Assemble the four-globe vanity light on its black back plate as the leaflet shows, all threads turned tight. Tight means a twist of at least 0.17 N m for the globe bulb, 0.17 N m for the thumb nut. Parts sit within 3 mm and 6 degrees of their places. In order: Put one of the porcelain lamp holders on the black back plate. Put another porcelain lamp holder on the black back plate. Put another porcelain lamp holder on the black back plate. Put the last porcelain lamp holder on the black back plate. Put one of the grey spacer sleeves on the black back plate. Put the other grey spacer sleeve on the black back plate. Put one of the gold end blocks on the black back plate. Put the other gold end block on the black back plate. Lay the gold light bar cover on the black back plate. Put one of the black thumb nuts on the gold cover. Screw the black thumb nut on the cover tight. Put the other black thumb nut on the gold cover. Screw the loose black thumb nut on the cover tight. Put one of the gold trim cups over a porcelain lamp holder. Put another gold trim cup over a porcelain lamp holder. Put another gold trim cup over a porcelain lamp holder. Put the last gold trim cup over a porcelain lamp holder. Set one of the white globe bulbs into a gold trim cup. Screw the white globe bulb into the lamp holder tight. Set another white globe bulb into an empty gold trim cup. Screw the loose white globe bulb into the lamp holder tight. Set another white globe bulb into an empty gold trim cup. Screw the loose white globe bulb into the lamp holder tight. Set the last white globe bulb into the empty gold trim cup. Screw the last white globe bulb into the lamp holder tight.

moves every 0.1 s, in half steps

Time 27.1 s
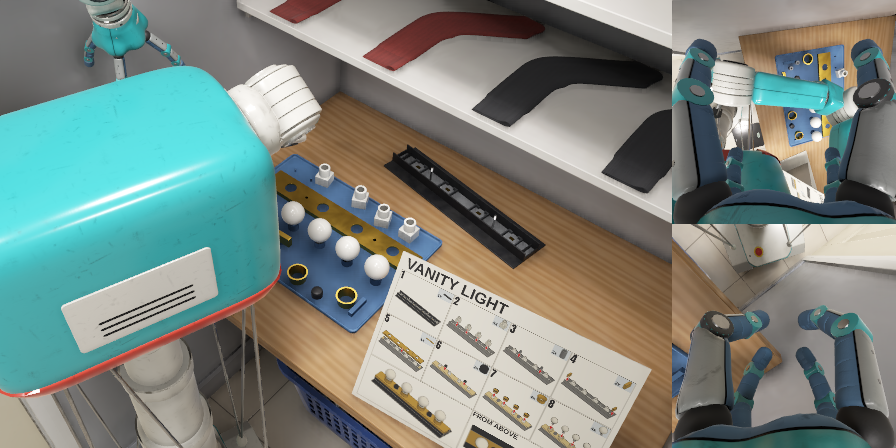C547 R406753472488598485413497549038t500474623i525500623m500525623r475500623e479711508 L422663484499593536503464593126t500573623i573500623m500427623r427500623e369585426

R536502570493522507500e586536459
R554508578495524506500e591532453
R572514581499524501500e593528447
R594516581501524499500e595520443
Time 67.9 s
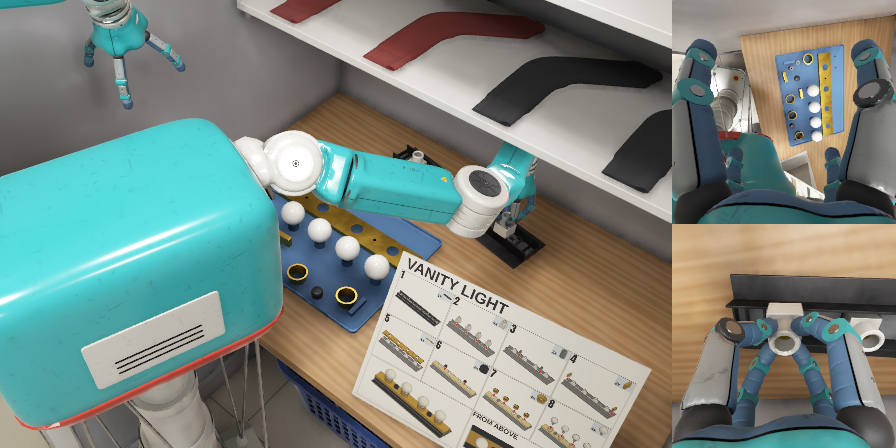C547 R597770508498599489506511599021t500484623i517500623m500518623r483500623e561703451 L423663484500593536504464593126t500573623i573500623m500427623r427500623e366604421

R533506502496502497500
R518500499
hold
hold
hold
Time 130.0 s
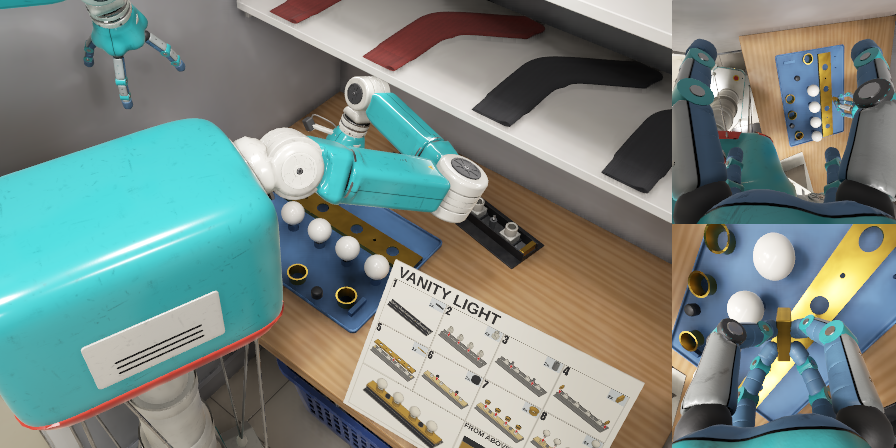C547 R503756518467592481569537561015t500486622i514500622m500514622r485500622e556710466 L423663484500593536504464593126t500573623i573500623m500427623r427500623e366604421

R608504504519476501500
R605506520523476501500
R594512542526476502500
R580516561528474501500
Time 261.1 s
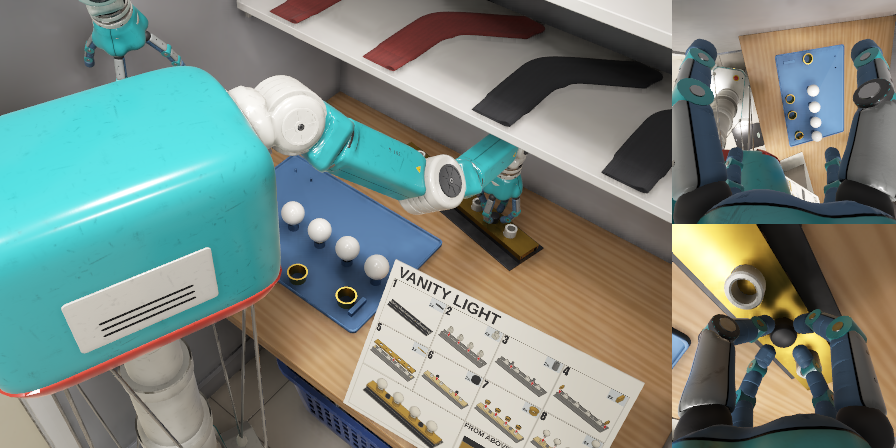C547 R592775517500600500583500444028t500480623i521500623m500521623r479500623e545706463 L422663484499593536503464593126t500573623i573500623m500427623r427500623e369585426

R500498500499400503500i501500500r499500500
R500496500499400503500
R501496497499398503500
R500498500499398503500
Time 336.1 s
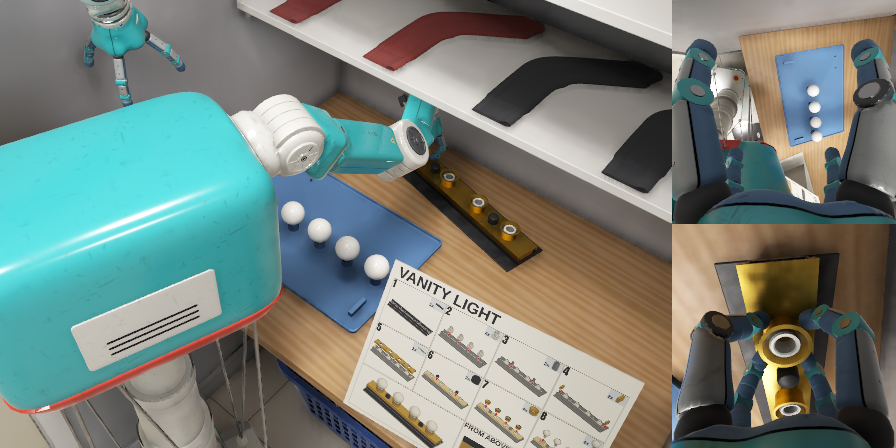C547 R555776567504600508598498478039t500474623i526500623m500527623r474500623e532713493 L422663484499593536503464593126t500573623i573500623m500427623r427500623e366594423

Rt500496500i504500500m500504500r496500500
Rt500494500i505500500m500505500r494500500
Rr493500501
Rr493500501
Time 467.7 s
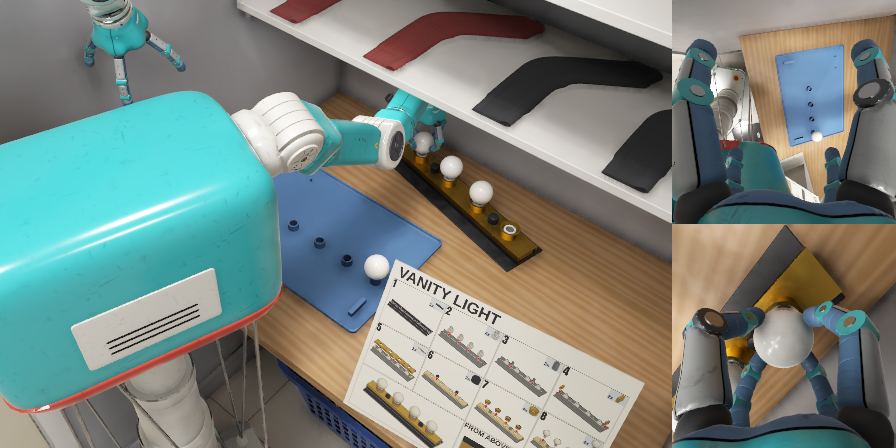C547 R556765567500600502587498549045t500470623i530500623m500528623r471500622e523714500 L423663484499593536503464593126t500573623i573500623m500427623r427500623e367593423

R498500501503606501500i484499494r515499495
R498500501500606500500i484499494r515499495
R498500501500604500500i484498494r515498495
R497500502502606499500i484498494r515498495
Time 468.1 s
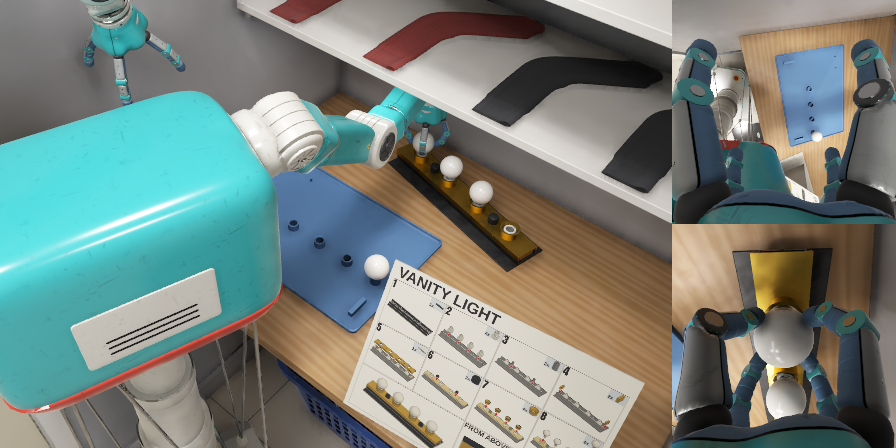C547 R556765567500600502596500471045t500470623i530500623m500528623r471500622e519715503 L422663484499593536503464593126t500573623i573500623m500427623r427500623e367593423

R497500499502606499500i484498494r515498495
R498500501503604501500i484498494r515498495
R498500501501598502500i483498494r515498495
R498500501500560500500i483498494m501486495r515498495
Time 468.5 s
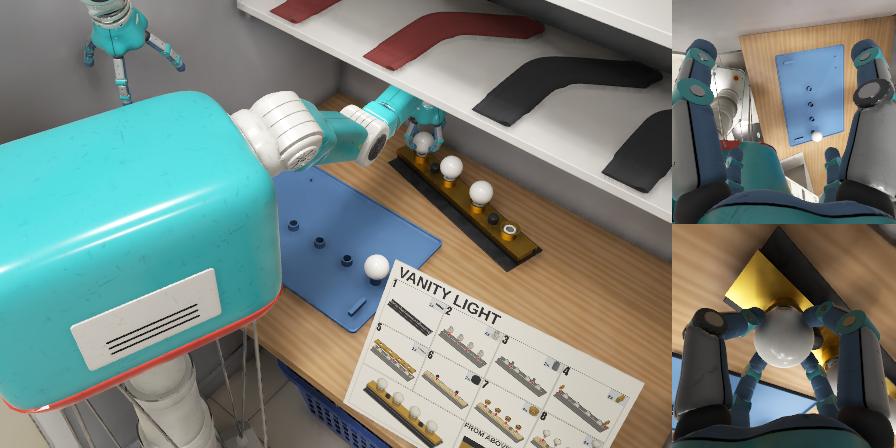C547 R556765567500600502552502415045t500470623i530500623m500528622r471500622e515715505 L422663484499593536503464593126t500573623i573500623m500427623r427500623e367593423

R498498501500520500500i483498494m501486495r515498495
Ri483498494m501486495r514498495
R498500501500500500500i483498494m501486495r514498495
Ri483498494m501486495r514498495
Ri483498494m501486495r514498495
Rt500508498i487498496m501490497r511498497
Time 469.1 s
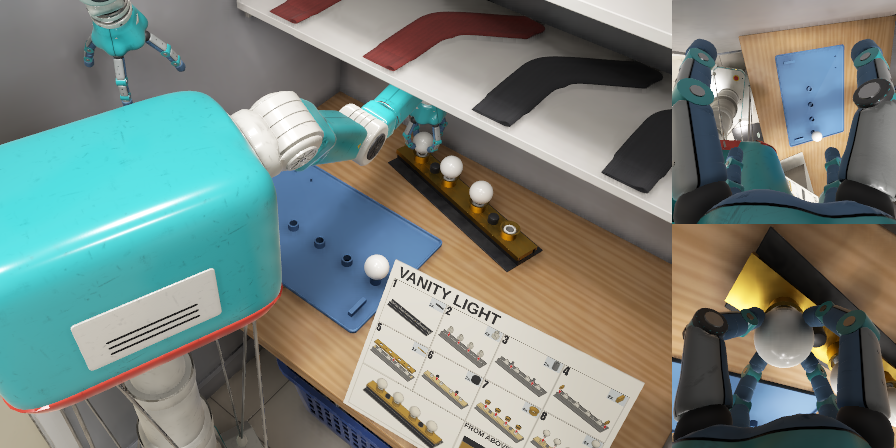C547 R556765567500600502548502412045t500470623i530500623m500528622r471500622e514714506 L422663484499593536503464593126t500573623i573500623m500427623r427500623e367593423

R498498501502496499500t500503499i496499499m500496499r504499499
R498498501502492499500t500499500i501500500m500501500r499500500
R499498503500474500500t500498500i502500500m500502500r498500500
R499500503500452500500t500497500i502500500m500502500r497500500
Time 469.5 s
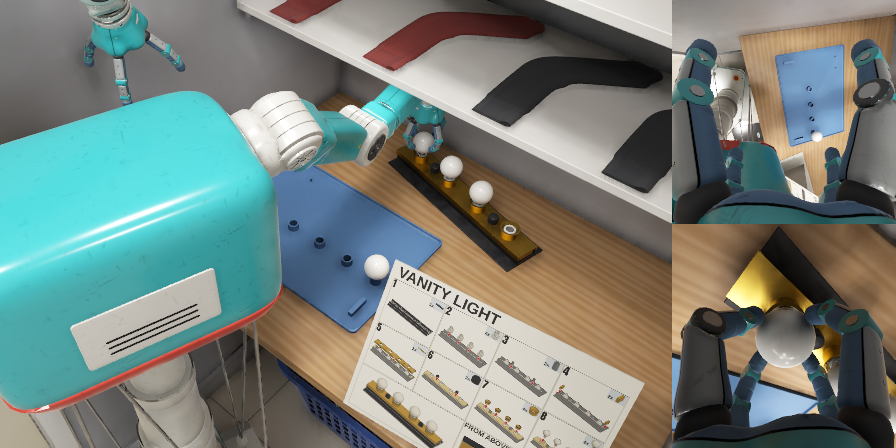C547 R556765567501600502560501420050t500468623i533500623m500531623r470500623e514715505 L422663484499593536503464593126t500573623i573500623m500427623r427500623e367593423

R501500502500428500500t500498500m500501500
R502498499500410500500t500499500
R502498499498402501500
R502496499498402501500
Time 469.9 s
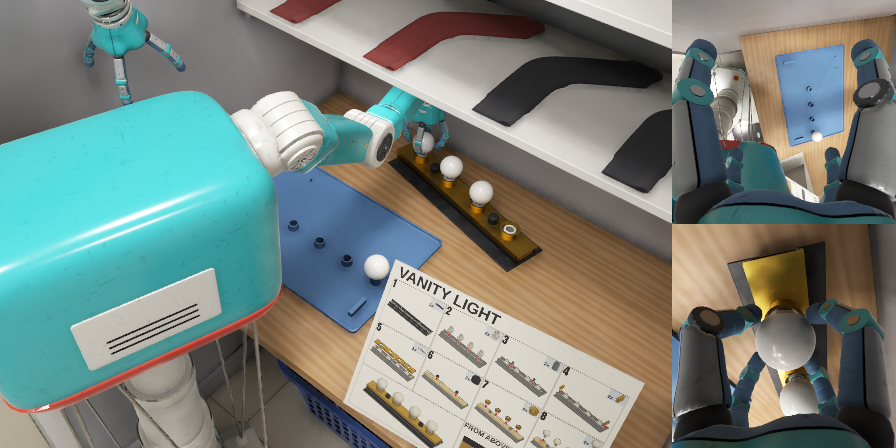C547 R556765567501600502597500474053t500467623i533500623m500533623r468500623e518715503 L422663484499593536503464593126t500573623i573500623m500427623r427500623e367593423

R502496499500402500500
R500498500500400500500
R500498500500402500500
R502498499500400500500
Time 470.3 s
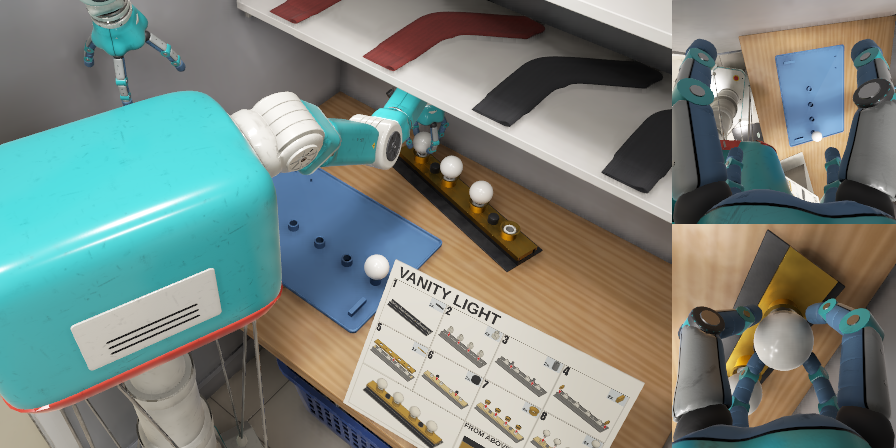C547 R555765567501600503588498547052t500467623i533500623m500533623r467500623e521715501 L422663484499593536503464593126t500573623i573500623m500427623r427500623e367593423

R502498499498400501500
R500498500498400501500r501500500
R500498500500400500500
R500498500500402500500
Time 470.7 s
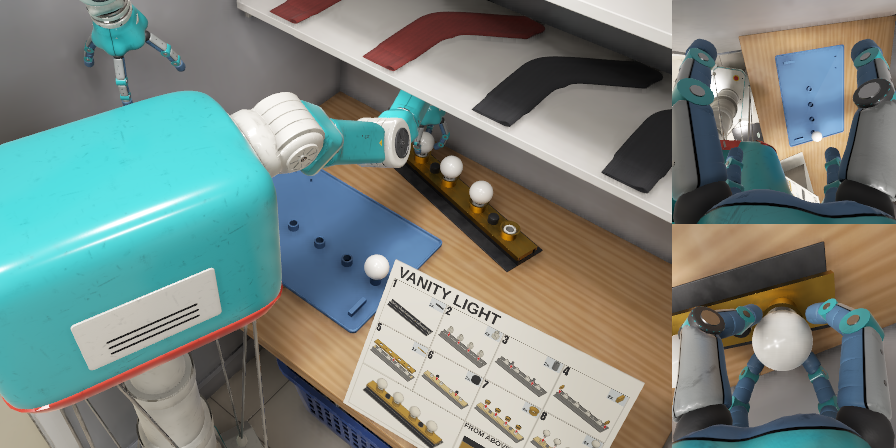C547 R555766567501600503532497595052t500467623i533500623m500532623r467500623e525713499 L422663484499593536503464593126t500573623i573500623m500427623r427500623e367593423

R502496499500402500500
R500496500500400500500
R500498500499400498500
R500498500497400499500
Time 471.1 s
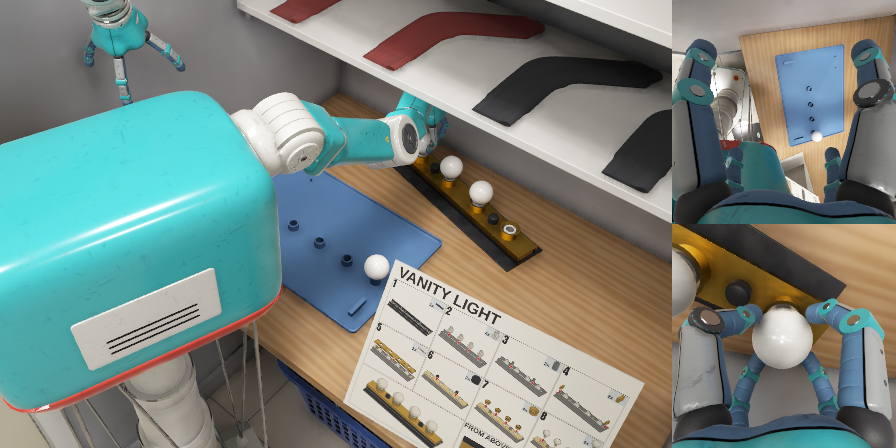C547 R555766567501600503459498591052t500467623i533500623m500532623r468500623e529712497 L422663484499593536503464593126t500573623i573500623m500427623r427500623e367593423

R499498498498400501500
R502496499500406500500
R502498499500444500500
R500498500500480500500
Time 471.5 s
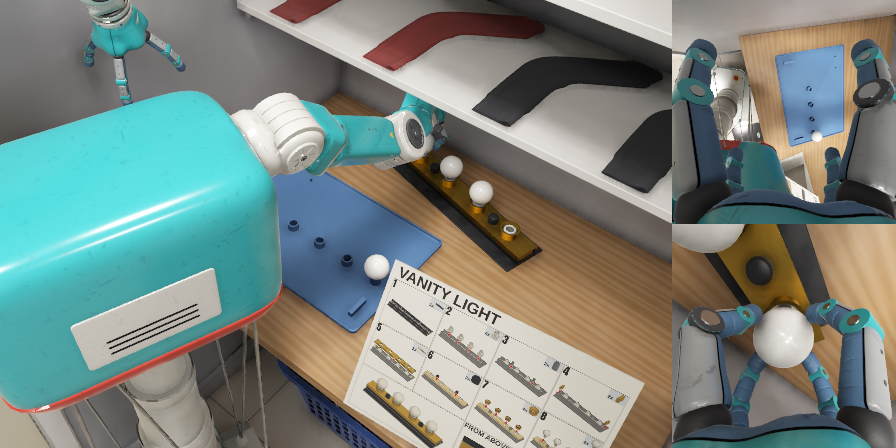C547 R555766567500600502418499557052t500467623i533500623m500532623r468500623e531710497 L422663484499593536503464593126t500573623i573500623m500427623r427500623e367593423

hold
hold
R501496497t500503500i495500500m500496500r503500500
R503496496500502500500t500499500r504500500
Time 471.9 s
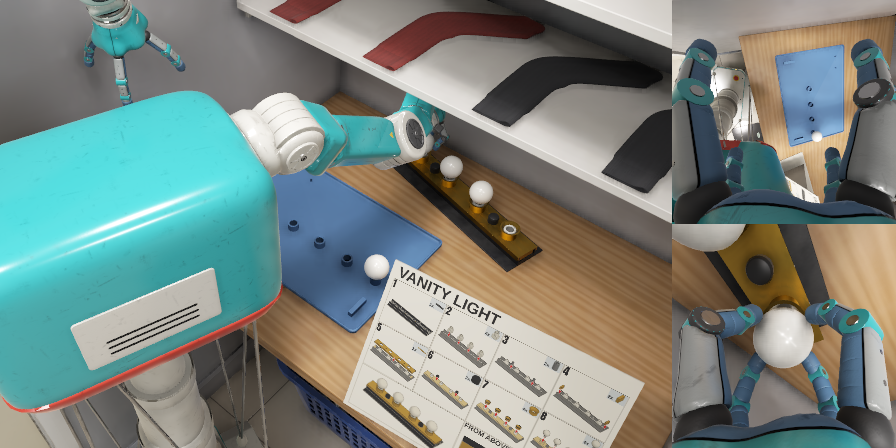C547 R555765567500600503418499557050t500468623i532500623m500531623r469500623e532710496 L422663484499593536503464593126t500573623i573500623m500427623r427500623e367593423

R503498496500506500500i495500500m500496500r504500500
R501498497500510500500t500501500i498500499m500499500r501500500
R502498499500520500500t500507499i490500497m500492498r508500498
R502500499500536500500t500513497i483500494m500484495r516500495
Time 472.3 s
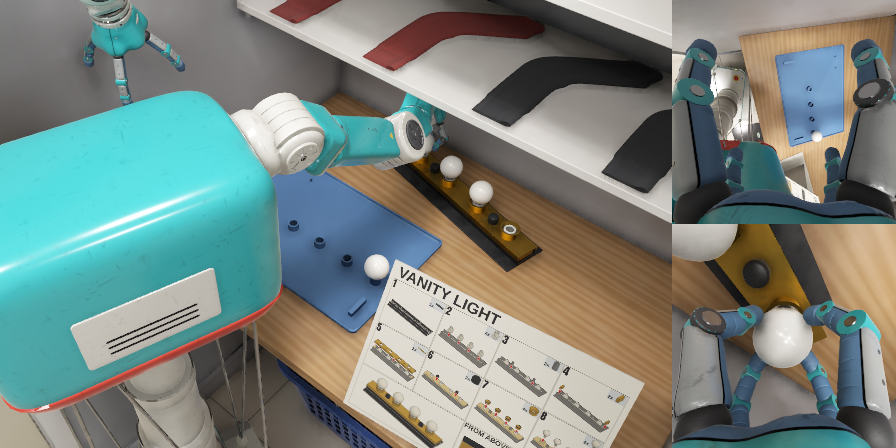C547 R555765567500600502425499566047t500469623i530500623m500529623r470500623e531710496 L422663484499593536503464593126t500573623i573500623m500427623r427500623e367593423

R502498499500562500500t500514496i479500492m500480492r521500492
R501498497501584502500
R501500497503594501500e482514505
R499500498500594500500
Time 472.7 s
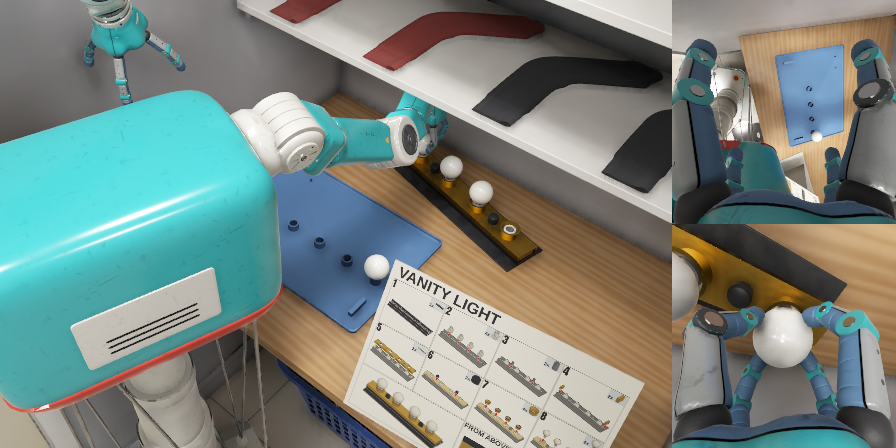C547 R556765567500600503478497598045t500470623i529500623m500528623r471500623e529712497 L422663484499593536503464593126t500573623i573500623m500427623r427500623e367593423

R499500498500594500500
R499500498500594500500
R501500497503596501500
R499502498503596501500
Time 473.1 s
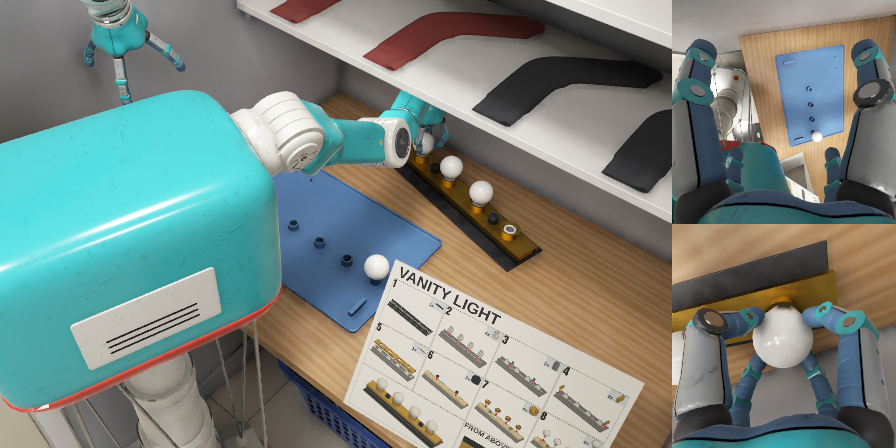C547 R556765567501600503547497588045t500470623i529500623m500528623r471500623e525713499 L422663484499593536503464593126t500573623i573500623m500427623r427500623e367593423

R499502498501596502500
R499502498501596502500
R499504498500596500500
R499502498500594500500
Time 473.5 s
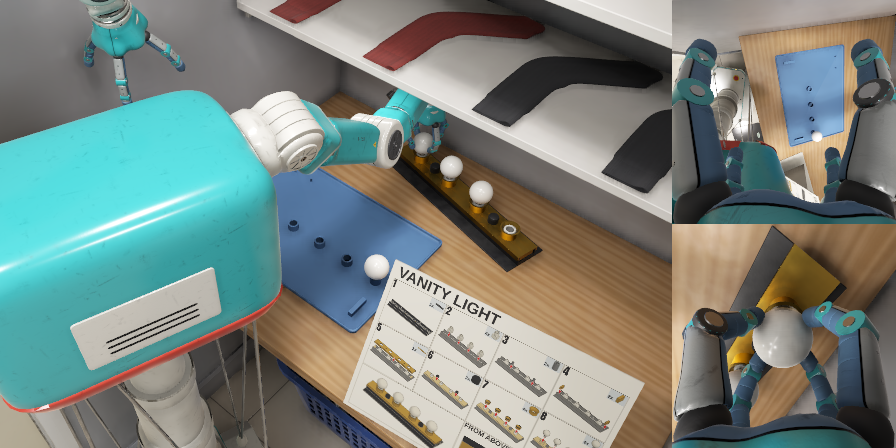C547 R556765567500600502594499535045t500470623i529500623m500528623r471500623e522714501 L422663484499593536503464593126t500573623i573500623m500427623r427500623e367593423

R499502498502586499500
R498504501502574499500
R498502501500556500500
R498502501500540500500
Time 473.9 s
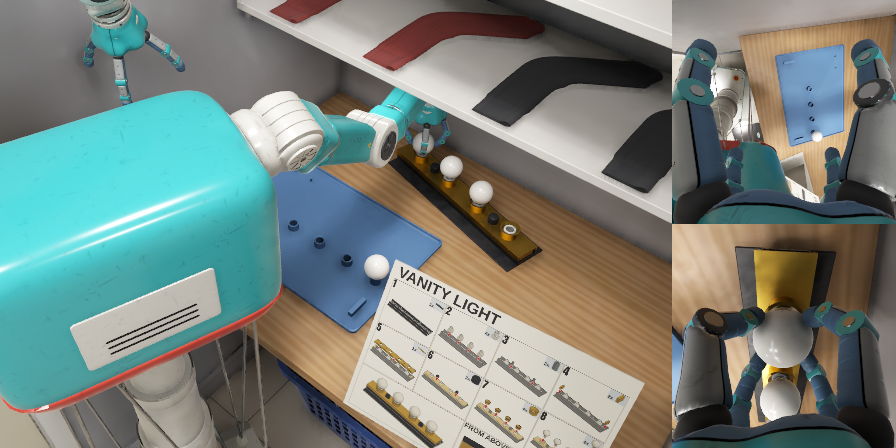C547 R556765567500600502599500486045t500470623i529500623m500528623r471500623e519714503 L422663484499593536503464593126t500573623i573500623m500427623r427500623e367593423

R498502501502522499500
R500498500500496500500
hold
hold
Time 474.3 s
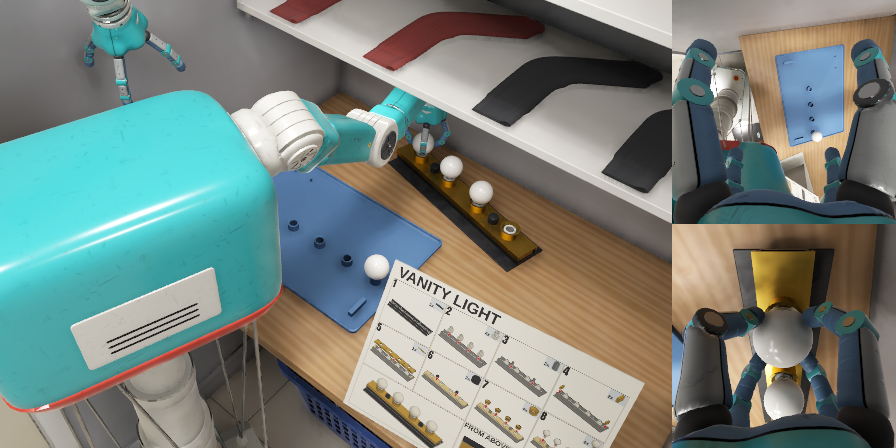C547 R556765567500600502599500484045t500470623i529500623m500528623r471500623e519714503 L422663484499593536503464593126t500573623i573500623m500427623r427500623e367593423

hold
hold
R500498500500512500500
R500500500500524500500
R500500500502530499500
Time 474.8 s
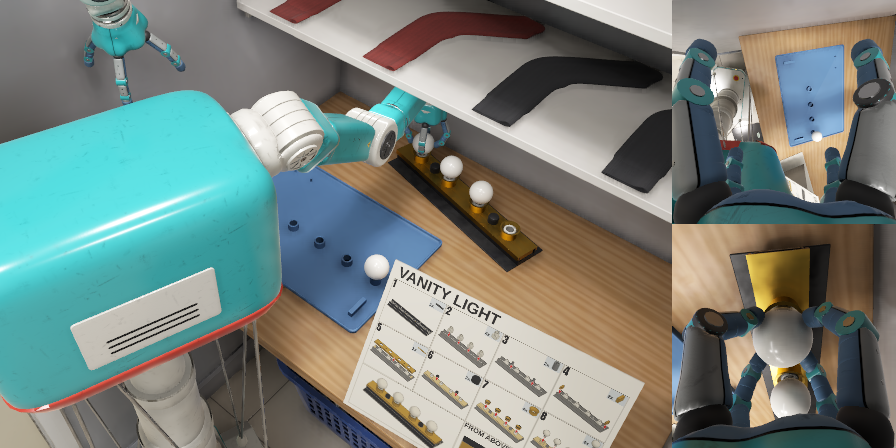C547 R556765567500600502596501473045t500470623i529500623m500528622r471500623e519714503 L422663484499593536503464593126t500573623i573500623m500427623r427500623e367593423

R500500500502530499500
R500500500500522500500
R498500501499516498500
R498500501499512498500
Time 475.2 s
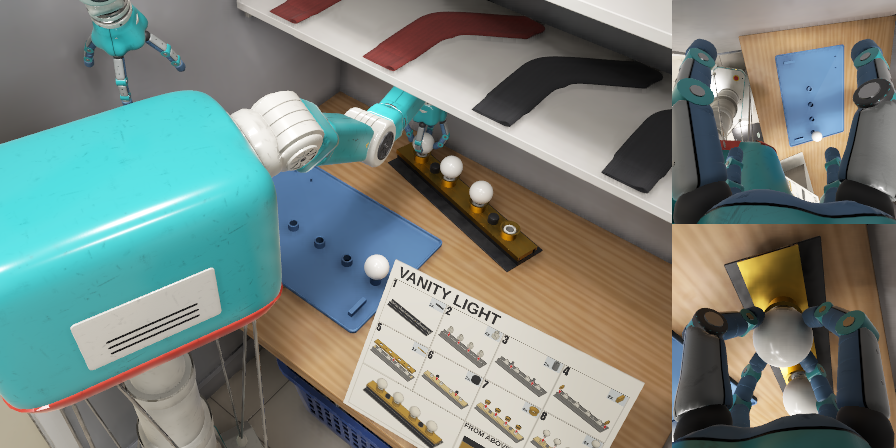C547 R556765567501600502591500460045t500470623i529500623m500528622r471500623e518714504 L422663484499593536503464593126t500573623i573500623m500427623r427500623e367593423

R500500500500512500500
R500500500500512500500
R500500500500512500500
hold
